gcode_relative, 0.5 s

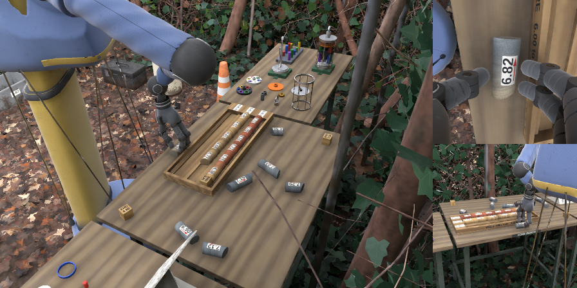R 400 -216 39, 18 -12 -98, 81 -54 21, 39, tips 0 -32 177, 15 30 178, -15 30 178. Base. Camera 605 -1410 953, -3 79 -61, 100 1 -4

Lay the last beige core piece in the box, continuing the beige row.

G91 G1 X-5.6 Y3.8 Z-5.0 A1.1 B1.5 C0.0 S39.0
